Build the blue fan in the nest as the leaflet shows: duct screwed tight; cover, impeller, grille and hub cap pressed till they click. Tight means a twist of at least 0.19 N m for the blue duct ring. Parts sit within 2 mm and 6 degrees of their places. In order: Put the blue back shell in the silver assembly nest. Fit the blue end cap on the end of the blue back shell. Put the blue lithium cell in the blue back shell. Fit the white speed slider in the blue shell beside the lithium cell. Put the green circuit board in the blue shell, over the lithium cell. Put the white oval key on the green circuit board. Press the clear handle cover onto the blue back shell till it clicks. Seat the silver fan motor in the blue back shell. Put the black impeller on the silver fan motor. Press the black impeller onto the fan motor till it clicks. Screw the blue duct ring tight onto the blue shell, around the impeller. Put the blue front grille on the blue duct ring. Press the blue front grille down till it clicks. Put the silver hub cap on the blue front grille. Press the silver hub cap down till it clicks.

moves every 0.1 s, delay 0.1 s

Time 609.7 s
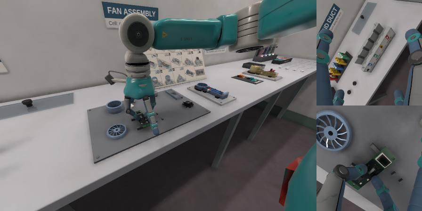C531 R489550325498600502586501550013t500487624i589500614m500513624r413500616e561496339 L396469211487562578599498517126t500573623i573500623m500427623r427500623e385501142 E462532

R531457518513500512500i494500504
R541462524520500516500i494500504r504500503
R547470527522500514500i494500503r506500503
R549476529519501508500i494500503r505500503
R550483532514502501500r501500500
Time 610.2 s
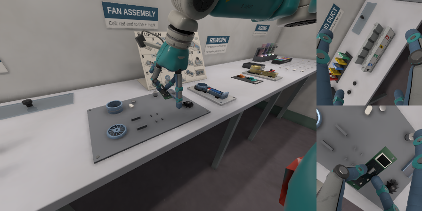C531 R510532338477591534586503551013t500487623i580500620m500513624r420500620e593479335 L396469211487561578599499517126t500573623i573500623m500427623r427500623e385501142 E462532

R551488534509502496500i495500502r502500501
R552492534506502493500
R553496534504502492500
R552500535502503491500
R552505535499502491500
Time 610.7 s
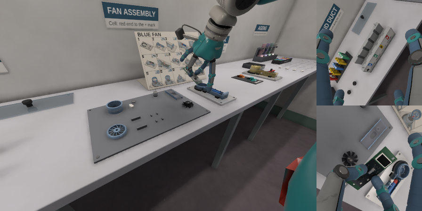C531 R538529356489589544587488547013t500487623i575500621m500513624r422500621e612460322 L396469211487561578599499517126t500573623i573500623m500427623r427500623e385501143 E462532

R551510535491502492500
R550515534480502492500
R545521532472501494500
R539529528471499498500
R528532520478499500500
